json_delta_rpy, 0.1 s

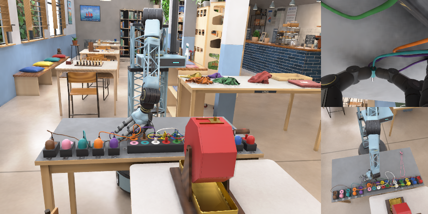R 656 -258 16, -38 -18 -91, 30 -95 6, 6, tips 0 -18 158, 30 118 163, 0 11 160, -30 115 164. Base. Camera 1984 -549 614, -91 29 -31, 30 95 4

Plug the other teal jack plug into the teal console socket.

{"arm": {"position": {"x": 0.3, "y": -0.4, "z": 6.8}, "grip": 0.00, "index": {"index_x": 0.0, "index_y": -2.9, "index_z": 2.4}, "ring": {"ring_x": 0.0, "ring_y": -2.4, "ring_z": 0.7}}}
